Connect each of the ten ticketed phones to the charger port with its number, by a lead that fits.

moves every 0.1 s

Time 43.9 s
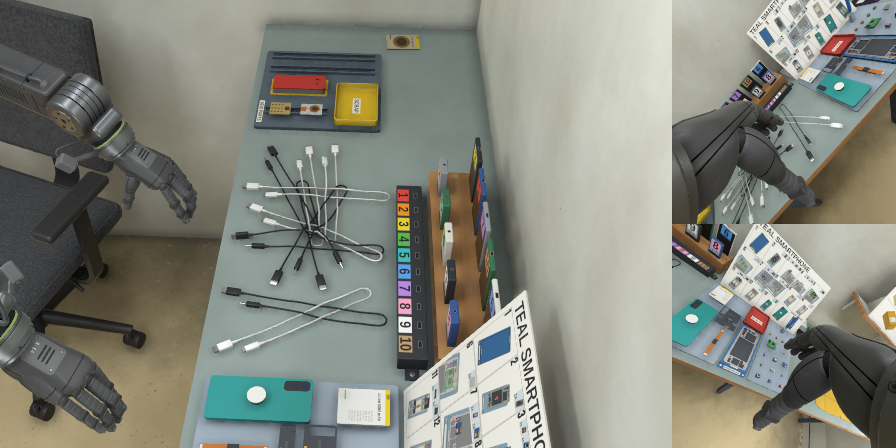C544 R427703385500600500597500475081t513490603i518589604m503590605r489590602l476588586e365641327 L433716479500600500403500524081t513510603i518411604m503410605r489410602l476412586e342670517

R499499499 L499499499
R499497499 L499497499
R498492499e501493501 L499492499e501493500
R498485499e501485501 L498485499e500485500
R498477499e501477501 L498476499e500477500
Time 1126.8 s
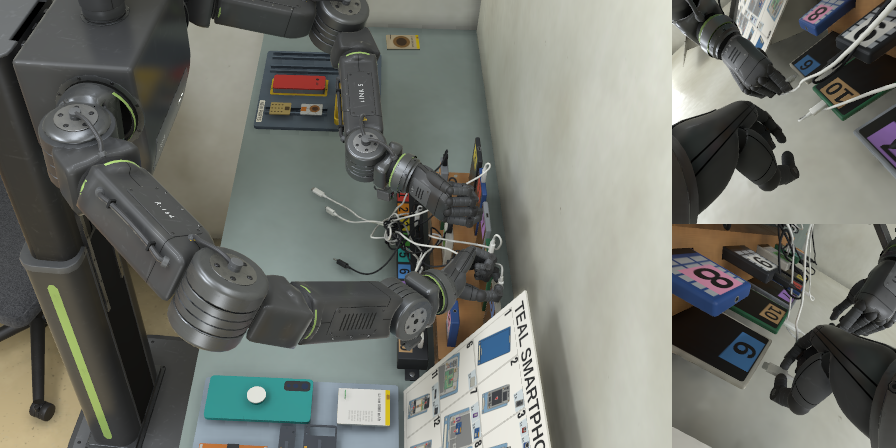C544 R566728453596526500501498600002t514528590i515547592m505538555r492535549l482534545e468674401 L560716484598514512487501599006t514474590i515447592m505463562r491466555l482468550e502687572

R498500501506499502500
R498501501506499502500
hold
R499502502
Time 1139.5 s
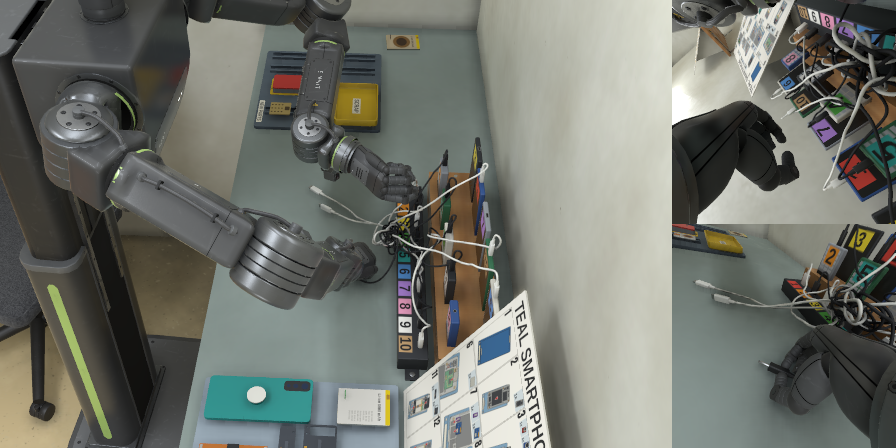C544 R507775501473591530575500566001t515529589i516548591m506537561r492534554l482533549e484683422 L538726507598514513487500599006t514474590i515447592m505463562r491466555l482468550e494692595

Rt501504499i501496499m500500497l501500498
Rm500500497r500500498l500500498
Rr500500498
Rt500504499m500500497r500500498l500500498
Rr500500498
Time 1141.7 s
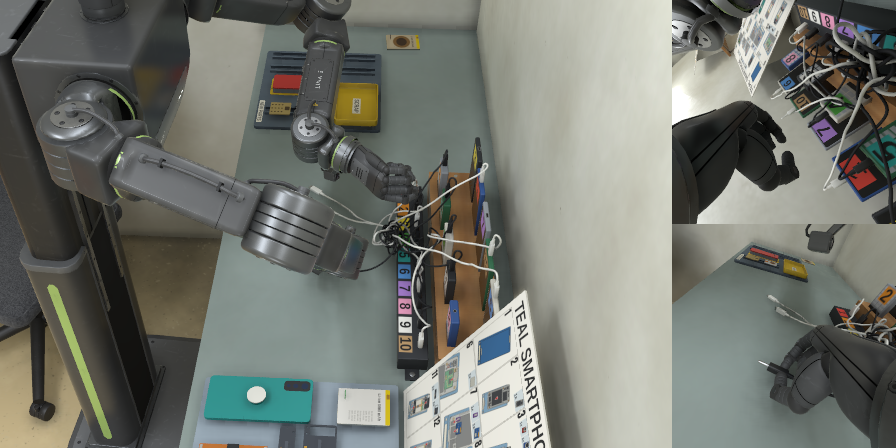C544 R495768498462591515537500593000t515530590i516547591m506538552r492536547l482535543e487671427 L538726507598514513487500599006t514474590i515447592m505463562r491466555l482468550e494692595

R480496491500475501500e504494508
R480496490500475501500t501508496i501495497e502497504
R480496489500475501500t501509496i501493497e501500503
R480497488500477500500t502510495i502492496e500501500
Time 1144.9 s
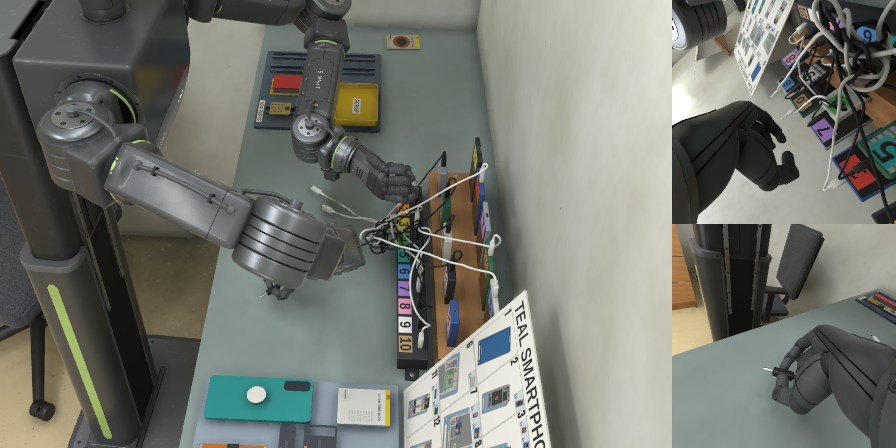C544 R475765479464591480454501589000t513530590i516547592m506538552r492536547l482535543e485672422 L538726507598514513487500599006t514474590i515447592m505463562r491466555l482468550e494692595

hold
hold
hold
hold
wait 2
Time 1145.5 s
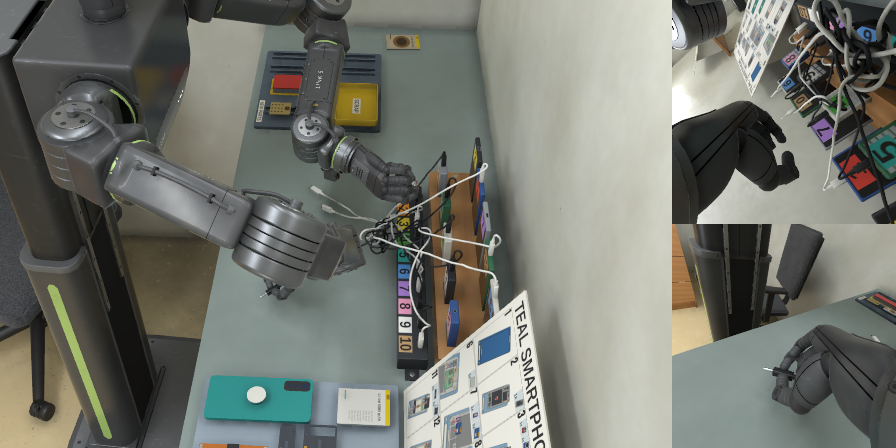C544 R475765479464591480454501589000t513530590i516547592m506538552r492536547l482535543e485672422 L538726507598514513487500599006t514474590i515447592m505463562r491466555l482468550e494692595

hold
hold
hold
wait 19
Rt503512494i502489493
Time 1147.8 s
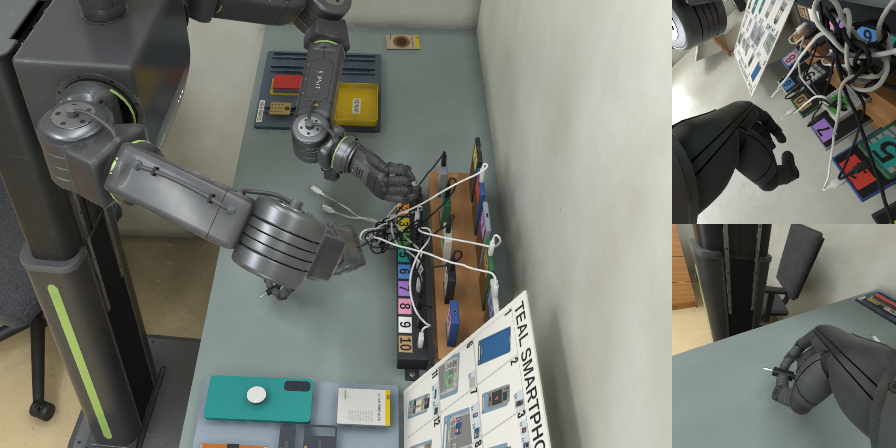C544 R475765479464591480454501589000t513530590i516547592m506538552r492536547l482535543e485672422 L538726507598514513487500599006t514474590i515447592m505463562r491466555l482468550e494692595

Rt503509496i502491495
Rt502507497i501494496
Rt502508497i500493496
Rt503509496i499492495
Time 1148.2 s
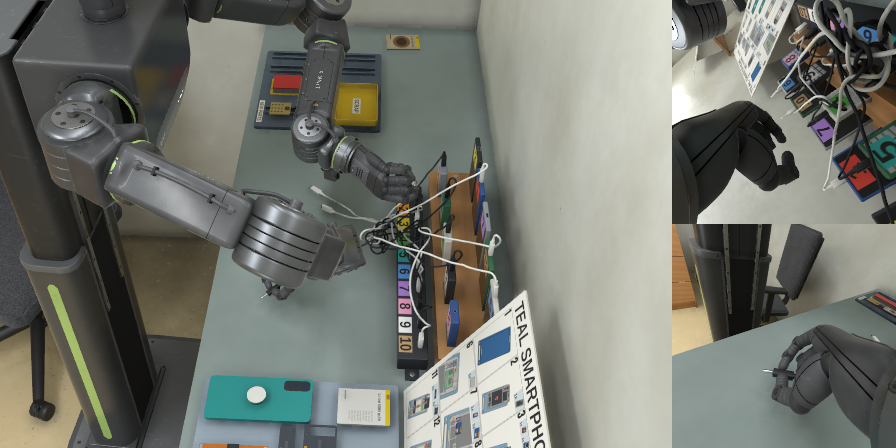C544 R475765479464591480454501589000t513530590i517546592m506538552r492536547l482535543e485672422 L538726507598514513487500599006t514474590i515447592m505463562r491466555l482468550e494692595

Rt503510495i501490494
Rt502507497i501494497
hold
hold
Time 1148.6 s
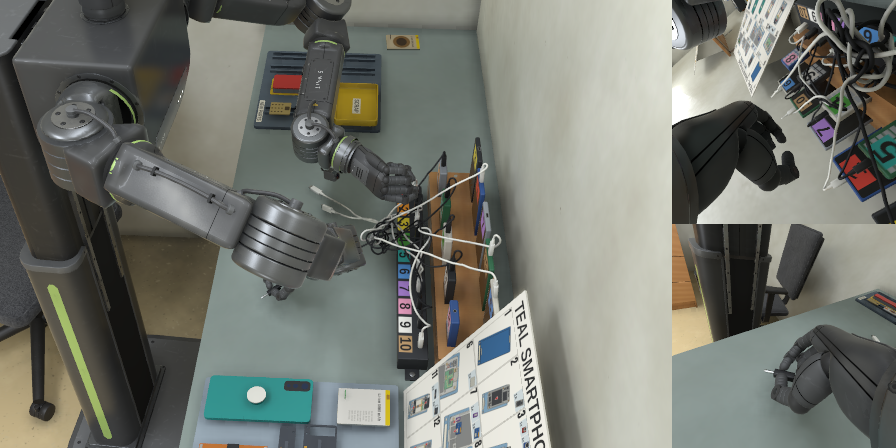C544 R475765479464591480454501589000t514530591i516547592m506538552r492536547l482535543e485672422 L538726507598514513487500599006t514474590i515447592m505463562r491466555l482468550e494692595

hold
hold
hold
hold
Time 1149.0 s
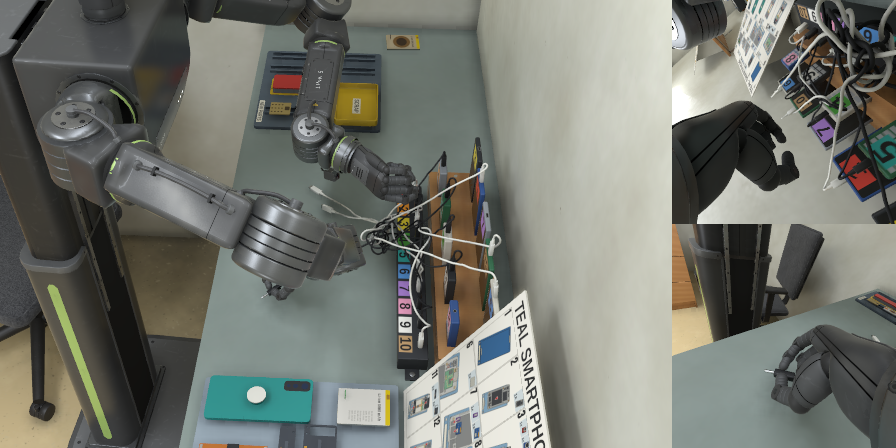C544 R475765479464591480454501589000t514530591i517547592m506538552r492536547l482535543e485672422 L538726507598514513487500599006t514474590i515447592m505463562r491466555l482468550e494692595

hold
hold
hold
hold
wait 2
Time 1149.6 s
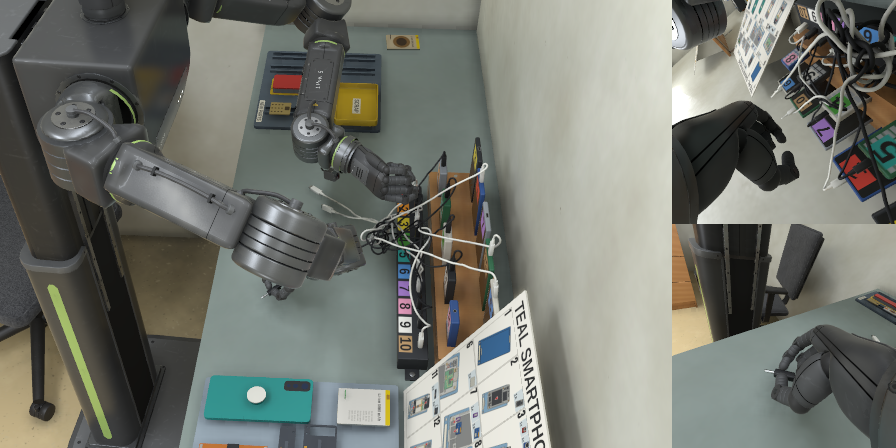C544 R475765479464591480454501589000t514530591i517547593m506538552r492536547l482535543e485672422 L538726507598514513487500599006t514474590i515447592m505463562r491466555l482468550e494692595

R503504503e499509500
R509508506e499518502
R515514510e499526505
R519518512i500493496e501529511
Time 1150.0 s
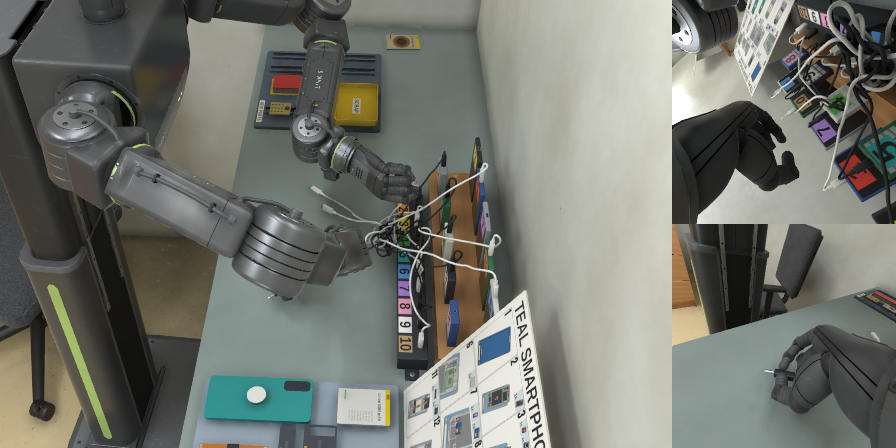C544 R478768481463591480454501589000t514530591i517547593m506538552r492536547l482535543e485677422 L538726507598514513487500599006t514474590i515447592m505463562r491466555l482468550e494692595

R518519512t502506497i500494496e502527514
R516518510t502507497i500493496
R511514507t502508496i501492495
R508510505
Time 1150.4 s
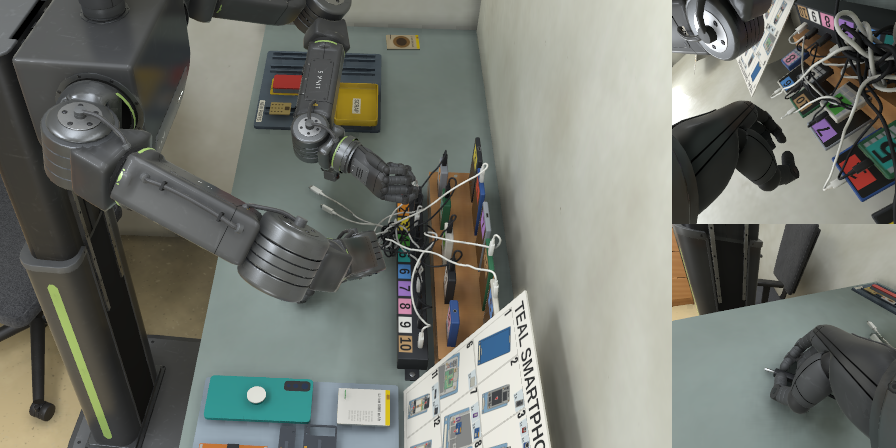C544 R483774485463591480454501589000t515530591i515547592m506538552r492536547l482535543e485684426 L538726507598514513487500599006t514474590i515447592m505463562r491466555l482468550e494692595

R504506503t501505497i501496497m500500502r500499501l500499501
Rt500498499i500504499m500499505r500498505l501497503
Rt499493501i499509500m500498507l501498506
Rt499492501i499510500m500499507
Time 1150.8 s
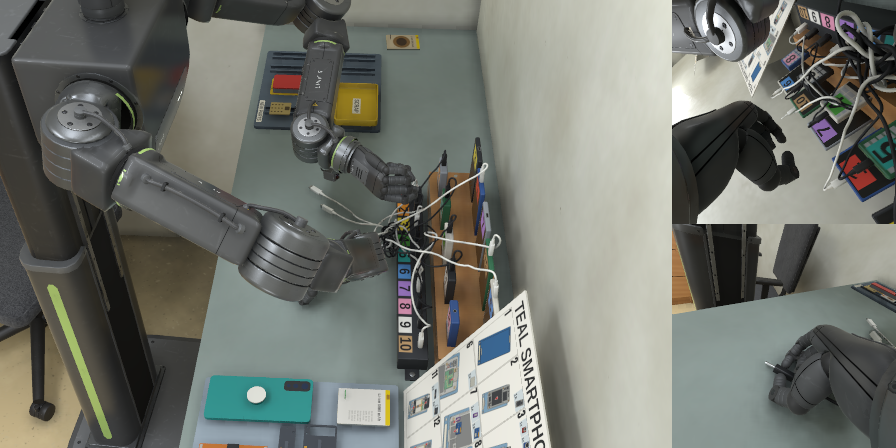C544 R484775485463591480454501589005t515527590i515552591m506536558r492534551l482533547e486686428 L538726507598514513487500599006t514474590i515447592m505463562r491466555l482468550e494692595

R499500500t499494500i499507500m500500505
Rt499495500m500501503r500500502
Rt499496500l500500501
Rt499497500
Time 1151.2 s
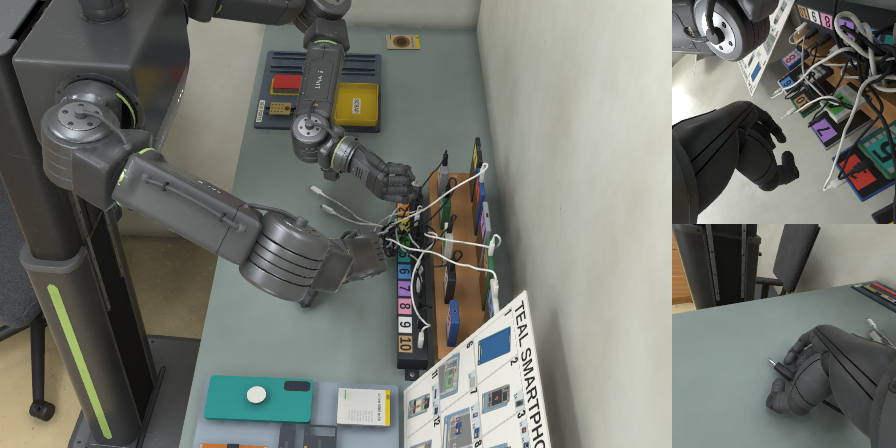C544 R484775485464591480454501589013t515521590i514556591m506537562r492534553l482533549e486686428 L538726507598514513487500599006t514474590i515447592m505463562r491466555l482468550e494692595

Ri500500501r500500502
Rt500502500i500498500
Rt500506499i500495499m500500498r500500499l500500498
Rt501508498i501494498m500500497r500500497
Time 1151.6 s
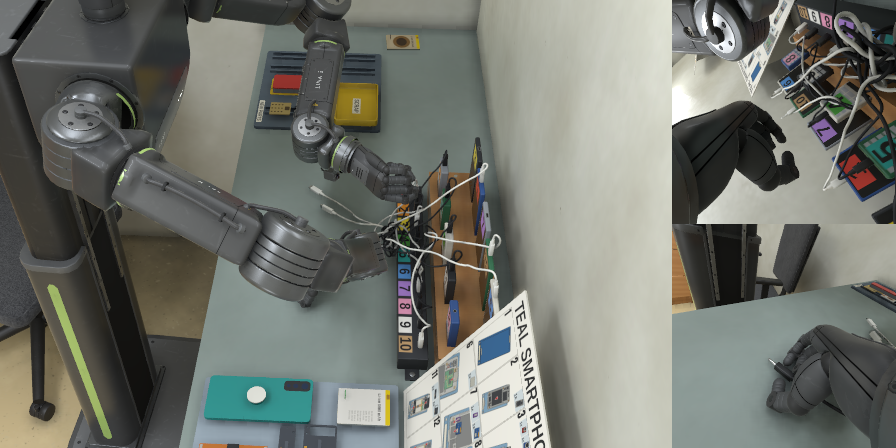C544 R484775485464591480454501589009t514524590i515554591m506537561r492534554l482533549e486686428 L538726507598514513487500599006t514474590i515447592m505463562r491466555l482468550e494692595

Ri501495498
Rt500497501i500504501m500500502r500500502l500500501
Ri499505502l500499502
Ri499505502l500500501
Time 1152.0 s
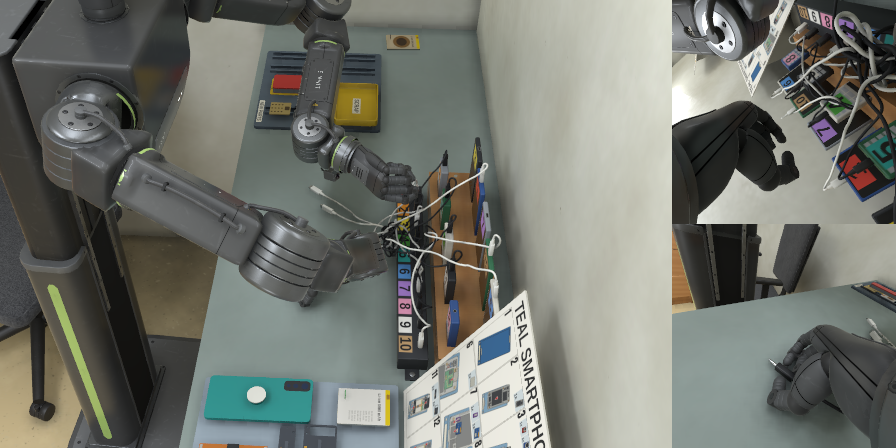C544 R484775485464591480454501589010t515524590i515555591m506537562r492534555l482533549e486686428 L538726507598514513487500599006t514474590i515447592m505463562r491466555l482468550e494692595

Rl500500501
hold
R500500500500502500500
R501500500500505500500i500502500
R502500500500509500500
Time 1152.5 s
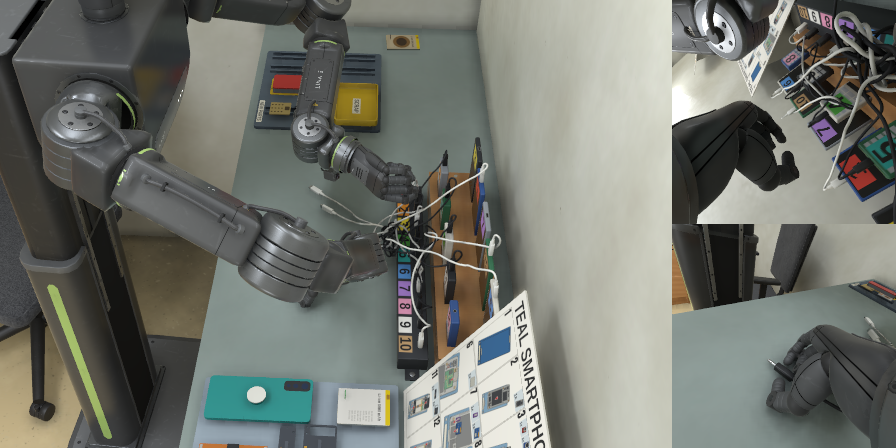C544 R484775485463591481456501590011t515523590i515556591m506537562r492534555l482533550e485686427 L538726507598514513487500599006t514474590i515447592m505463562r491466555l482468550e494692595

R502500501500511500500i499502501
R502500501500511500500
R502500501500511500500
R503500501500512500500
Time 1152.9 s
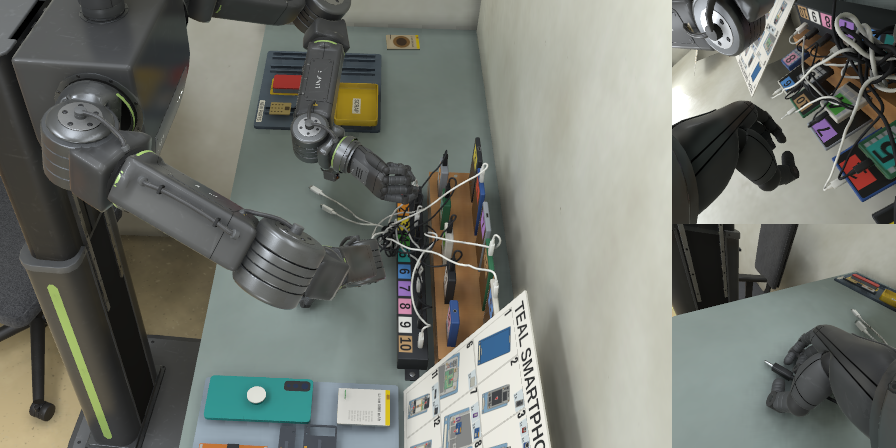C544 R485775486461591486468501595012t515522590i514557591m506537562r492534555l482533550e484686425 L538726507598514513487500599006t514474590i515447592m505463562r491466555l482468550e494692595

R503500501500512500500
R502500501500510499500
R501501500i500500501
hold
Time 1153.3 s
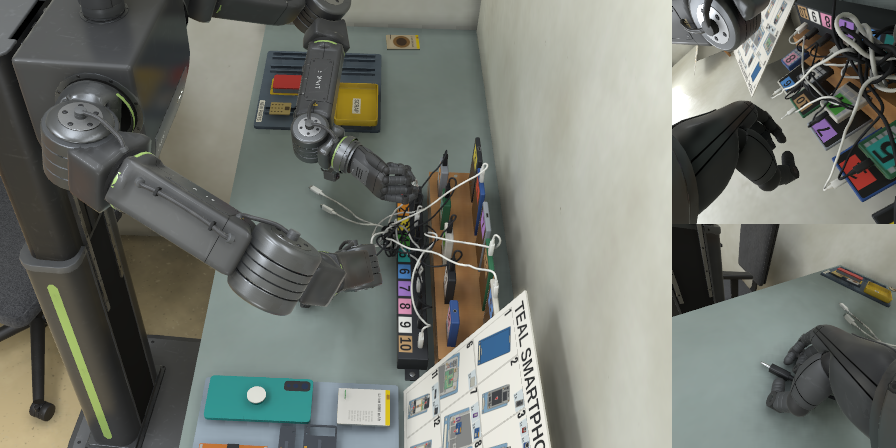C544 R486775486460591490478501598012t515522590i514557591m506537562r492534555l482533550e483685422 L538726507598514513487500599006t514474590i515447592m505463562r491466555l482468550e494692595

R500501500500501500500
hold
Rt500505500i500495500
hold
hold
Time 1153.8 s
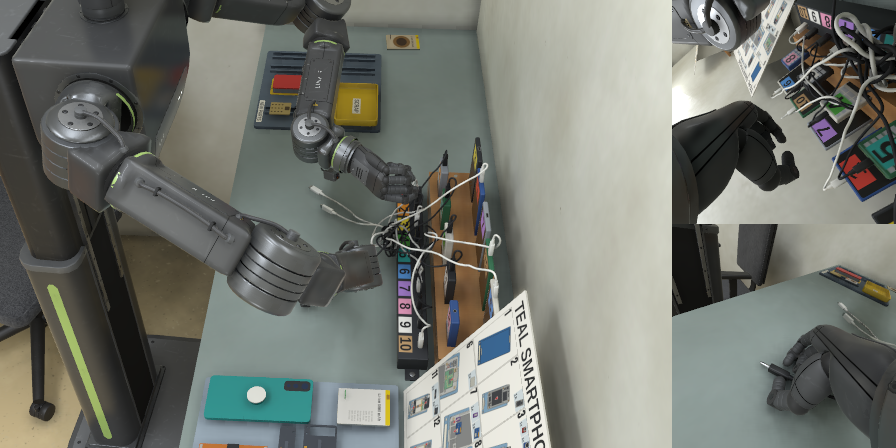C544 R486775486460591491479501598007t515525590i515553591m506537562r492534555l482533550e483686422 L538726507598514513487500599006t514474590i515447592m505463562r491466555l482468550e494692595

Ri501495500
R498501500
Rt499502500i500496500
Ri500496500
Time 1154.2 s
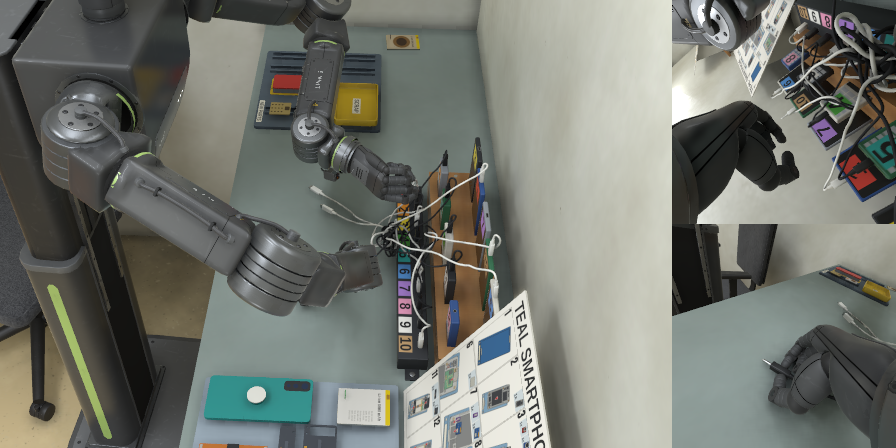C544 R486775486460591491479501598003t515527590i516548591m506537562r492534555l482533550e483686422 L538726507598514513487500599006t514474590i515447592m505463562r491466555l482468550e494692595

Rt499502500i500496500
Rt500500499i500499500
Rt500504498i501496498m500500498r500500498l501500499
Rt500505498i501495497m500500497l501500498
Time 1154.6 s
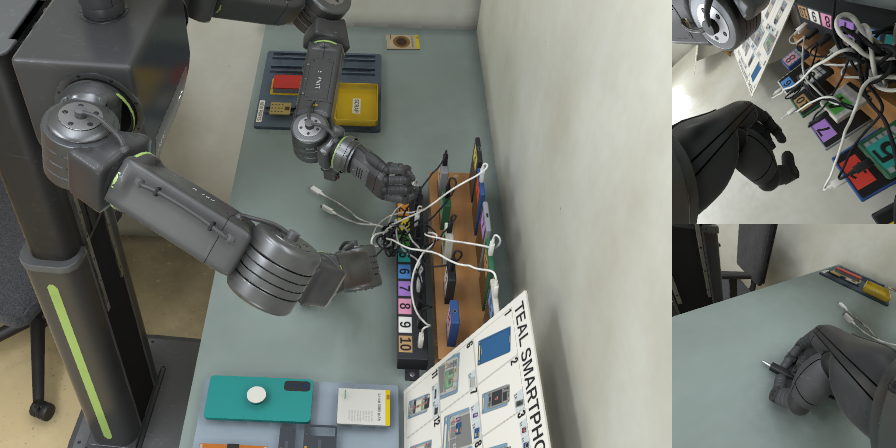C544 R486775486460591491479501598002t515528590i516547591m506537562r492534555l482533550e483686422 L538726507598514513487500599006t514474590i515447592m505463562r491466555l482468550e494692595

Ri501495498r500500497
Rm500500497l501500498
Rm500500497r500500498l500500498
Rr500500498
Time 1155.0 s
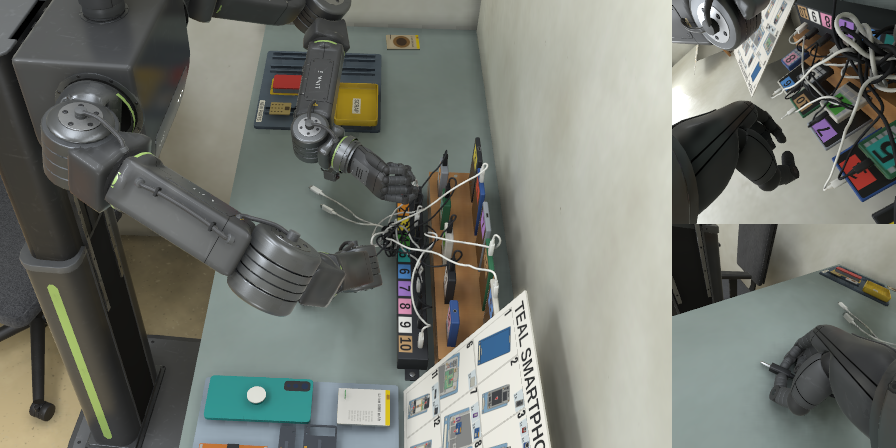C544 R486775486460591491479501598000t515528590i516546591m506537558r492534552l483533547e483686422 L538726507598514513487500599006t514474590i515447592m505463562r491466555l482468550e494692595

Rm500500497r500500498l500500498
hold
Rt501505499m500500498r500500498l500501498
R499500500t501507498i501494497m500501498
R499499499500499500500t502515493i503487492m500500499r500501499
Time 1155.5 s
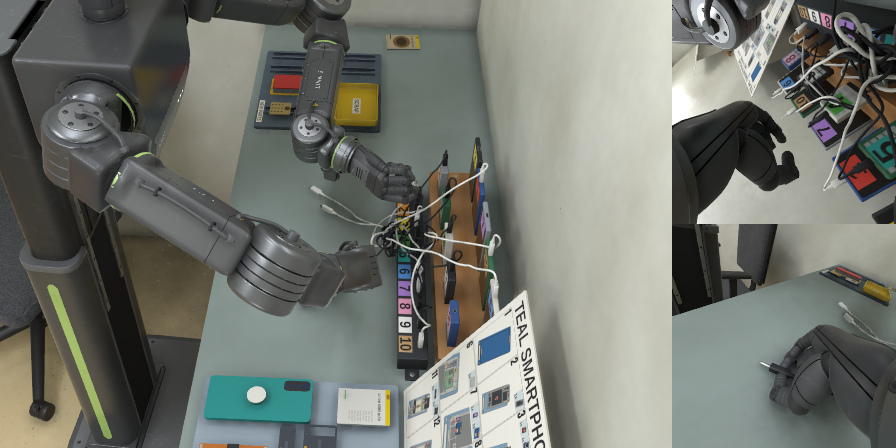C544 R486775486460591491479501598000t515528590i516546591m506537555r492534550l482534545e483686422 L538726507598514513487500599006t514474590i515447592m505463562r491466555l482468550e494692595

R499498499500497500500t503522487i504481485
R498495498500495500500m500500499r499501499l500501499
R498493497500494500500t503516491i504484489r499501498
R497490495500491500500t502511494i502488493m500501498l500501498
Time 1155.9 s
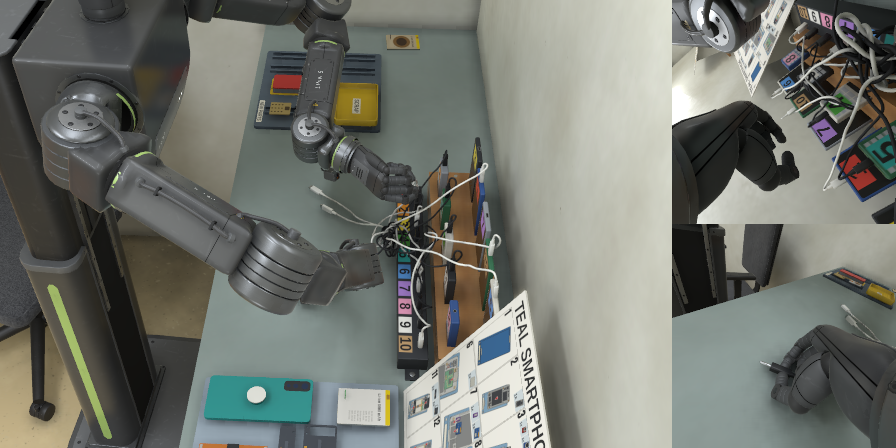C544 R486774485460591489475501597000t514531590i516546591m506537554r492535549l482534544e483685422 L538726507598514513487500599006t514474590i515447592m505463562r491466555l482468550e494692595

R498489493500489500500t502510495i502489494
R497489491500488500500r500501499
R497490489500487500500
R496491483500484500500
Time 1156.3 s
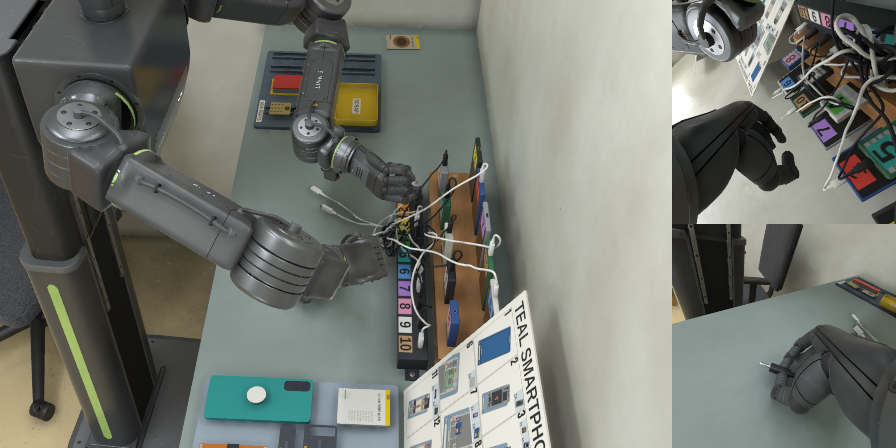C544 R486771482462591484463500593000t514530590i516546592m506538552r491536547l482535542e484682422 L538726507598514513487500599006t514474590i515447592m505463562r491466555l482468550e494692595

R496493477500481500500
R496494472500479500500
R497494471500479500500t502513493i502487491m500500501l500500501
R499495472500481500500t502516491i503484489
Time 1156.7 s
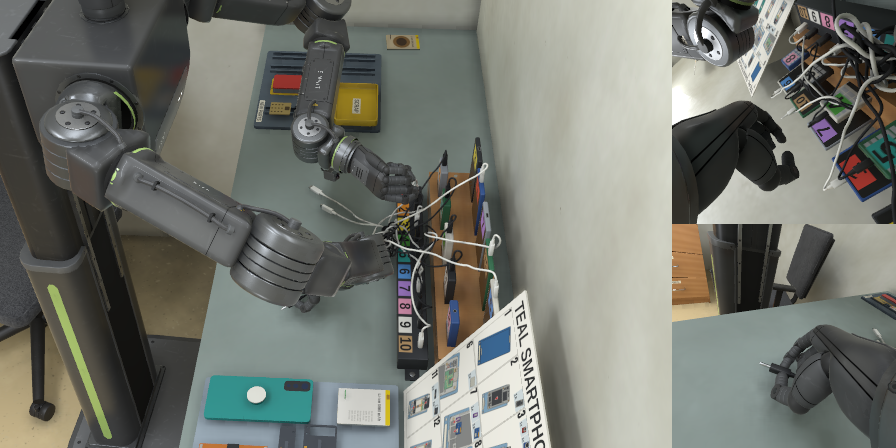C544 R485769474467591477443500582000t514530590i516546592m506538552r491536547l482535542e484680422 L538726507598514513487500599006t514474590i515447592m505463562r491466555l482468550e494692595

R500495474499484500500t502513493i502486491
R502496474499486500500i502487492
R503496472499486500500t502511494i502489493
R505496473500487500500
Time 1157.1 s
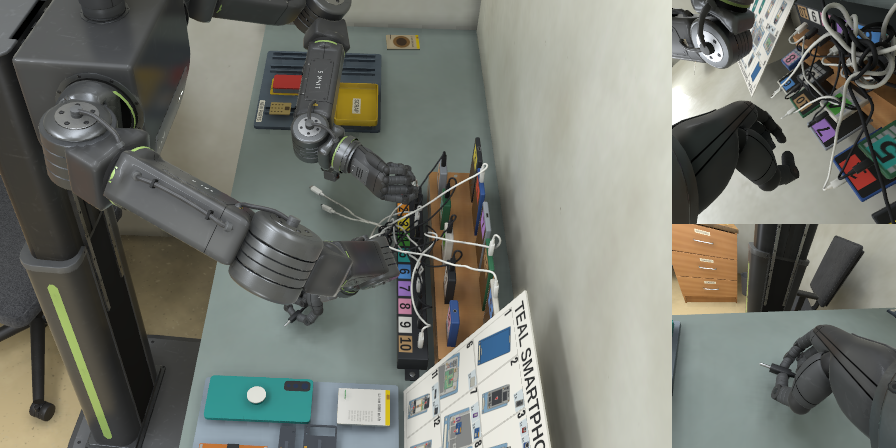C544 R486767466471591472431500572000t514530590i516546592m506538553r491536547l481535543e483678421 L538726507598514513487500599006t514474590i515447592m505463562r491466555l482468550e494692595

R505496475500489500500
R503498483
hold
hold
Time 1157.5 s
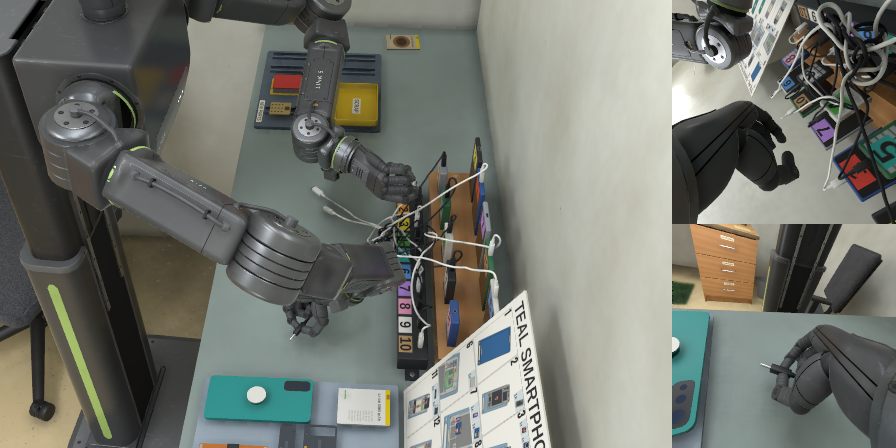C544 R488766459474591469423500564000t513530590i516546592m506538553r491536547l481535543e483677419 L538726507598514513487500599006t514474590i515447592m505463562r491466555l482468550e494692595

Rt503514493i503486491
Rt503516491i503484489
Rt504518489i504483487
Rt504520487i504481485
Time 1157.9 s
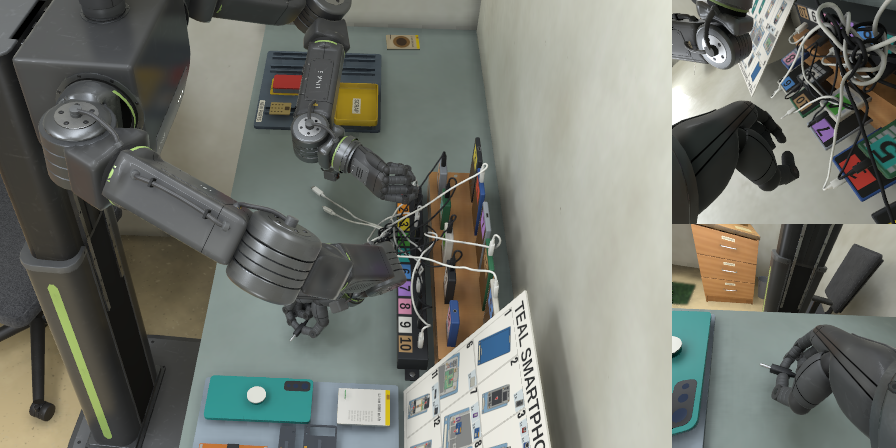C544 R488766459474591469423500564000t513530590i516545591m506538553r491536547l481535543e483677419 L538726508598514513487500599006t514474590i515447592m505463562r491466555l482468550e494692595

R499499497500499500500t505523484i505479482
R499499493
R500498486500498500500
R500497480500497500500i505479483
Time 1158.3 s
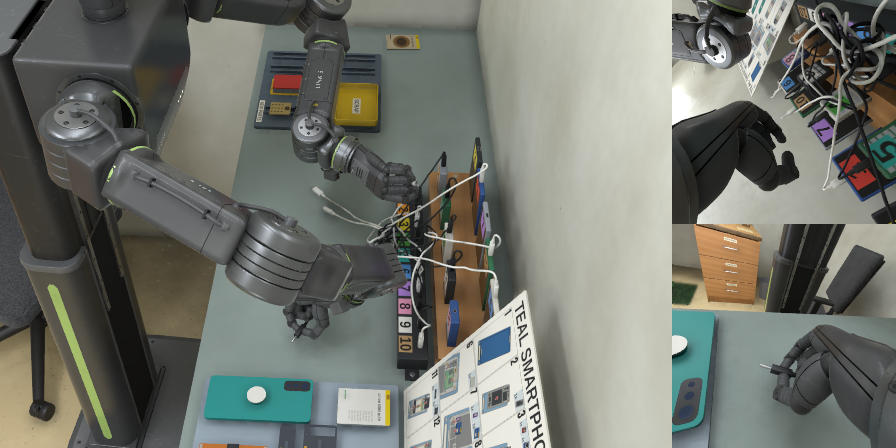C544 R488766457474591468422500563000t512531589i516545591m506538553r491536547l481535543e483677419 L538726508598514513487500599006t514474590i515447592m505463562r491466555l482468550e494692595

R500497477500497500500
R499497477500497500500
R499498481499497500500
R498499487
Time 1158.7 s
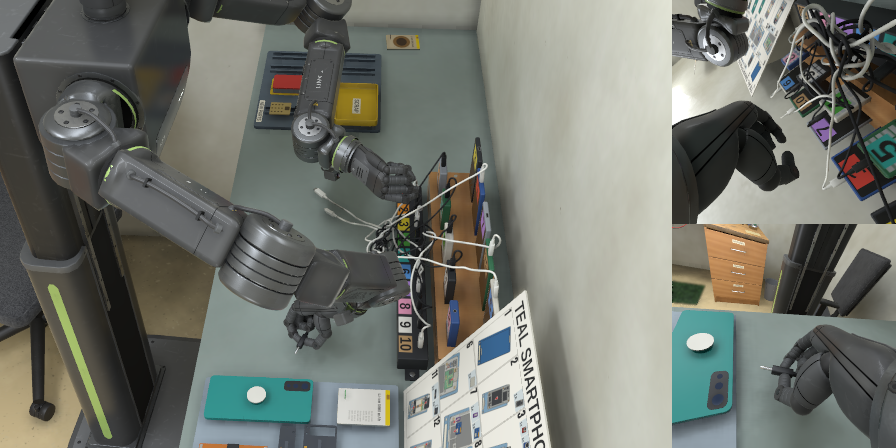C544 R489765451475591467420500560000t511531589i516545591m506538553r491536547l481535543e481675416 L538726508598514513487500599006t514474590i515447592m505463562r491466555l482468550e494692595

hold
R497501496500500500500
hold
hold
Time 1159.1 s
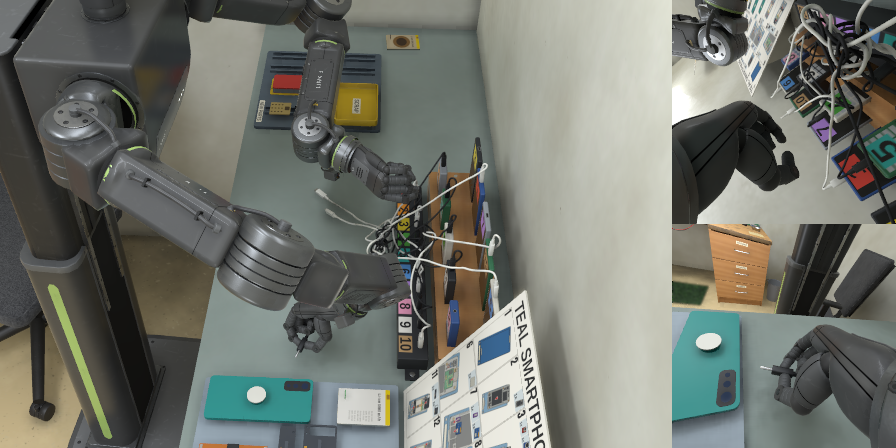C544 R489765449476591467420500559000t511531589i516545591m506538553r491536547l481535543e481675416 L538726508598514513487500599006t514474590i515447592m505463562r491466555l482468550e494692595

hold
R502499502500502500500 L500498496
R508497507500503500500t507521487i505480485 L501497492
R514494512500505500500 L503495488
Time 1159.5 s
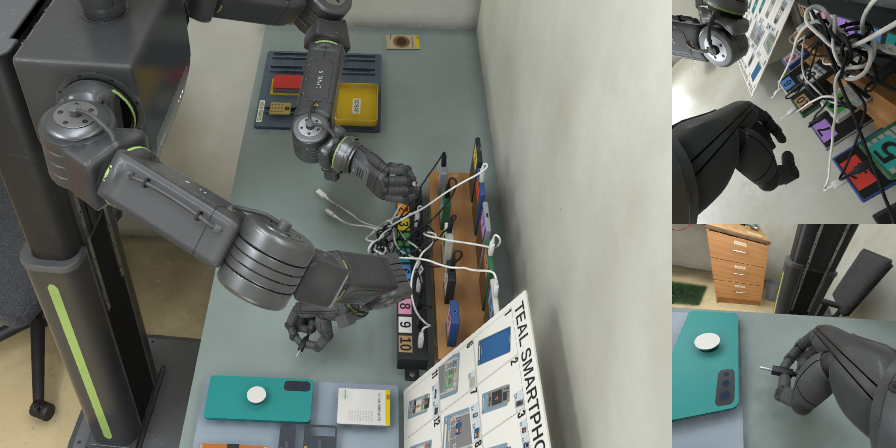C544 R489765450475591467420500560000t511531589i516545591m506538553r491536547l481535543e481675416 L538726507598514513487500599006t514474590i515447592m505463562r491466555l482468550e494692594

R516492515500506499500t507520487i505481486 L503495485
R513491512500505499500 L504495484
R508489508501504498500t506516491i504484490m500500499l500500499 L505495482e508498482
R503488503502503497500t505512494i502488493r500501499 L506495480e508498480
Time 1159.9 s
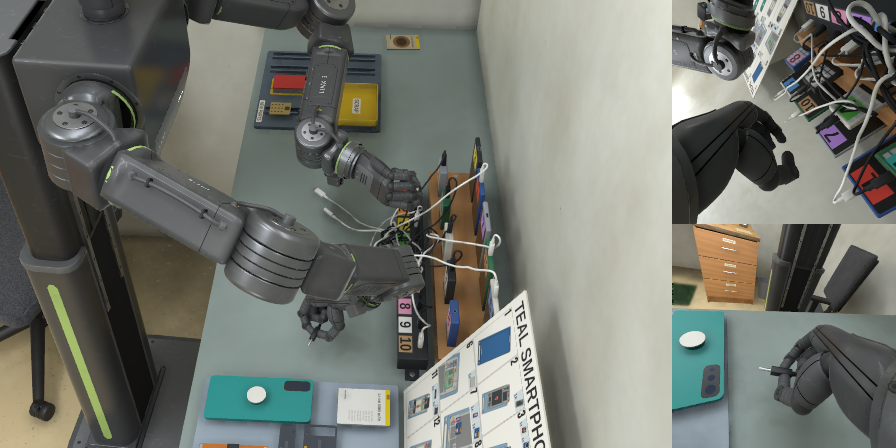C544 R494762453474591468424500565000t511531590i516545591m506538553r491536547l481535543e483675418 L539725502598514513487500599006t514474590i515447592m505463562r491466555l482468550e496692590

R502486501502503495500t505510496i502490495 L506496478e508498478
R503484500503503492500 L506498476
R504483500504504490500 L507499477
R506482500506506486500 L507499478
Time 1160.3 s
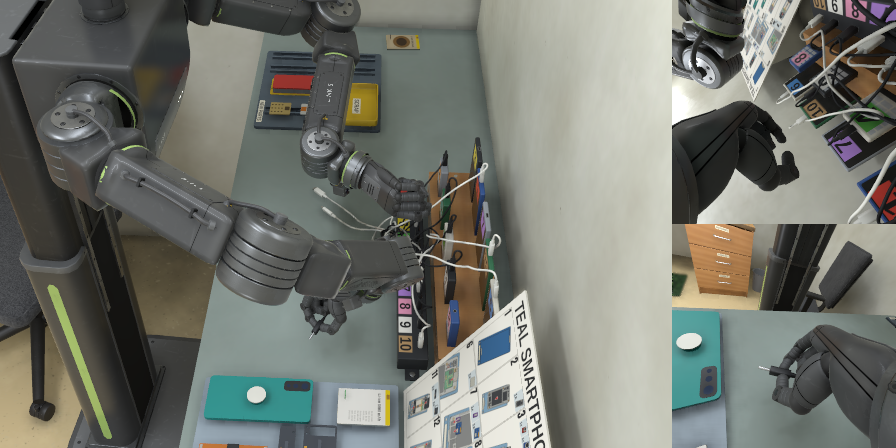C544 R496758454479593472426503567000t512529591i516545592m506538552r491537546l481535542e480671414 L542724495598514513487500599006t514474590i515447592m505463562r491466555l482468550e499692582

R508482500508508483500 L506499480
R509482499509509481500 L504500482
R509482500509510480500e472492470 L503502484
R509483500509510479500e468495470 L503504486
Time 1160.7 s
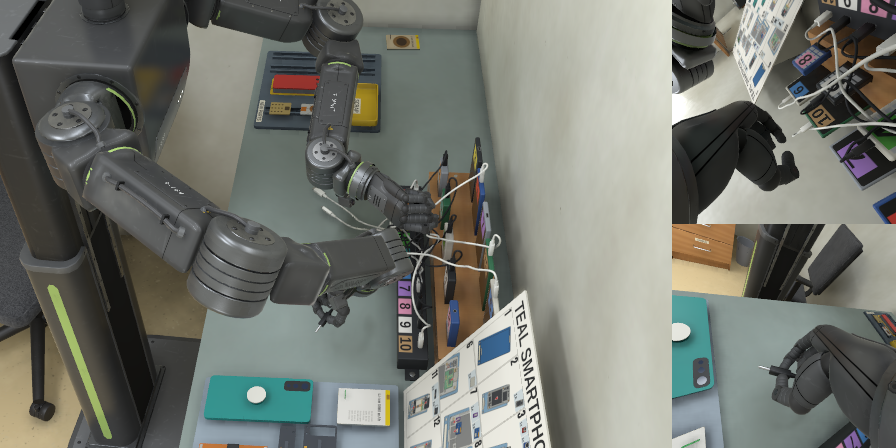C544 R499753454494598481433511574000t513529591i516545592m506538552r491537546l481535542e473666405 L544724488598514513487500599006t514474590i515447592m505463562r491466555l482468550e500693576

R509484500509510479500e469495473 L503504488
R510485500509510479500e470496476 L502503493
R509484500509509479500
R509484500509509479500
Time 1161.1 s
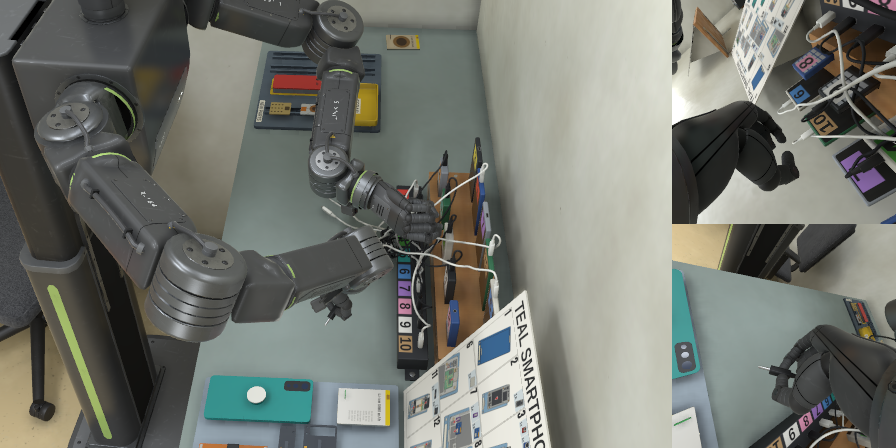C544 R504747454519598491447517583000t513529591i516545592m506538552r491537546l481535542e462664396 L546725484598514513487500599006t514474590i515447592m505463562r491466555l482468550e500694573

R509485501509509479500
R509485501509510479500 L499499501
R510486501509510479500
R511485501509510479500
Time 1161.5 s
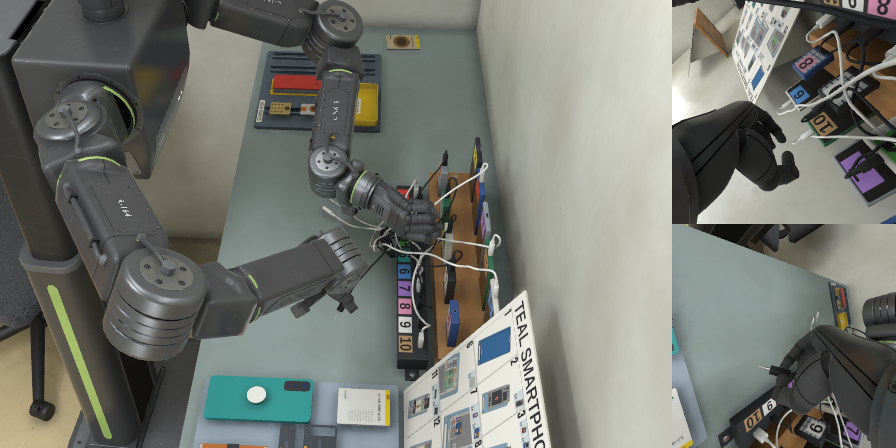C544 R508742454541591498461520590000t513529591i516545592m506538552r491537546l481535542e452664390 L546726484598514513487500599006t514474590i515447592m505463562r491466555l482468550e500694573

R512486501509509479500
R513486501509509479500t503513493i503488492m500500501r500500501l501500501
R513487501509509479500t503515492i503486491
R515488501509510479500t504517491i504485489
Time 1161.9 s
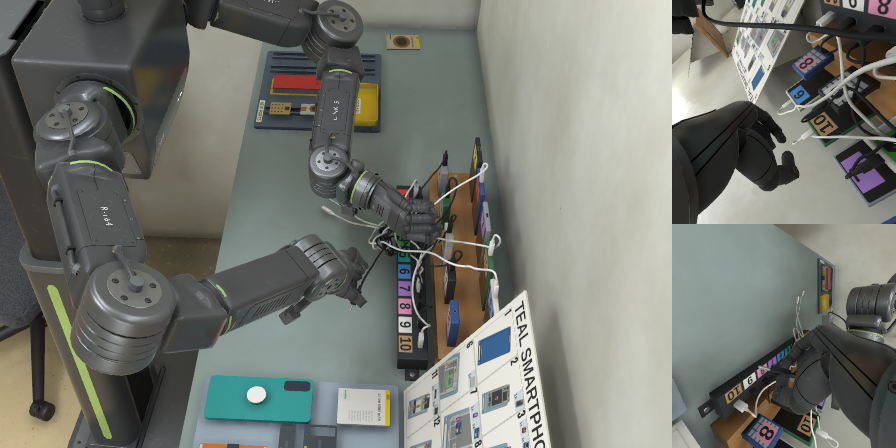C544 R513737454561579501476518595000t512530591i516545592m506538552r492537547l482535543e445666387 L546725484598514513487500599006t514474590i515447592m505463562r491466555l482468550e500694573

R517488501509510479500t505518489i504483487e486513495 Le500501500
R519489502509510479500t505520488i504482486
R520489502508509480500t506520487i505481485
R514492502506506485500
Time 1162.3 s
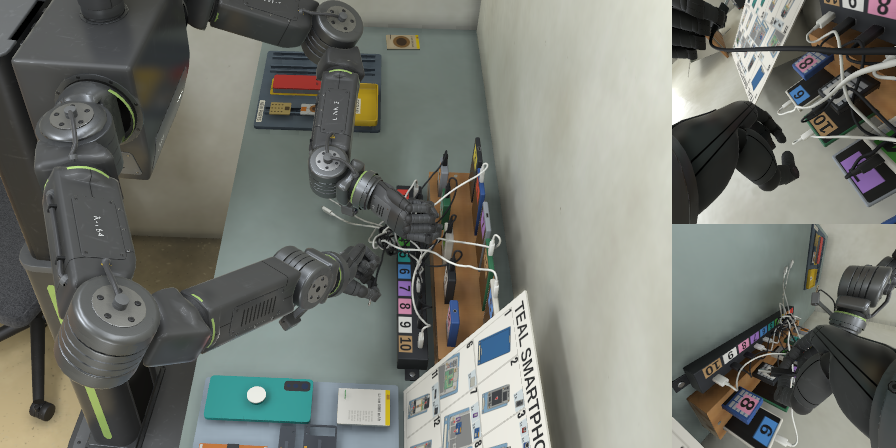C544 R520733454578563500490512599000t510530590i516544592m506538553r492537547l482535543e440671386 L546725484598514513487500599006t514474590i515447592m505463562r491466555l482468550e500694573

R508495501i504482486
Rt508518489i504484488
Rt507514493i503488492m500500499r500500499l500500499
R499500501500500499500t506510496i502491495
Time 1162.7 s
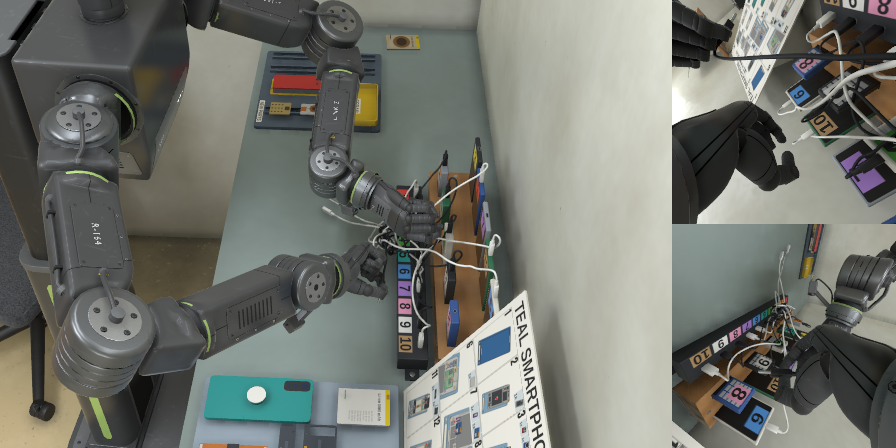C544 R522732454582557500494509599000t510530590i516544592m506538553r492537547l482535543e439674385 L546725484598514513487500599006t514474590i515447592m505463562r491466555l482468550e500694573

Rt506510495
Ri502491494
Rl500500501
R499499501
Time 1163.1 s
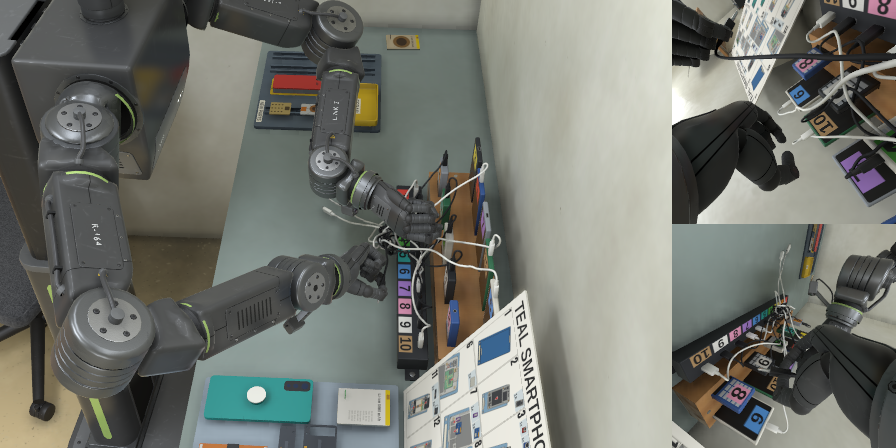C544 R522732454582557500494509599000t512529591i516545592m506538552r492537546l482535542e439674385 L546725484598514513487500599006t514474590i515447592m505463562r491466555l482468550e500694573

hold
R505498502501502496500
R516496502504504490500
R531496501506507485500
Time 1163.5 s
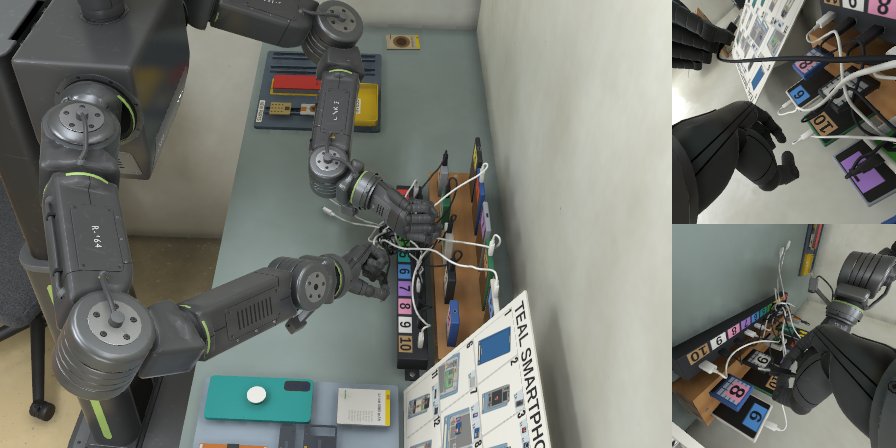C544 R524732455584554499495508600000t512529591i516545592m506538552r492537546l481535543e439677386 L546725484598514513487500599006t514474590i515447592m505463562r491466555l482468550e500694573

R546498499507508483500t504512494i502489493m500500501e506555515
R553502498506507485500t505514493i503488492r500500501e514552519
R554506497505505489500t505516491i503486490
R547507497t505518490i503484489
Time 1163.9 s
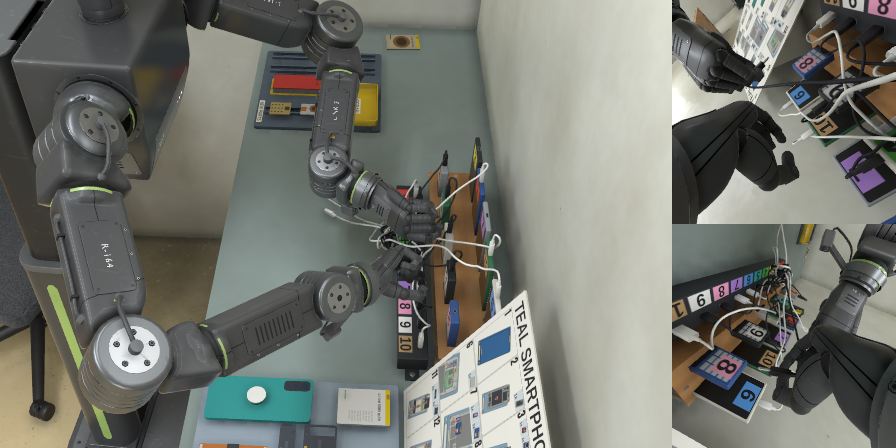C544 R538732454591541497503502600000t512530591i516545592m506538553r492537547l481535543e442692390 L546725484598514513487500599006t514474590i515447592m505463562r491466555l482468550e500694573

R538506499t505519489i504483487
R526504500t506521487i505482485
Ri504482485
R505500500t506518489i504483487
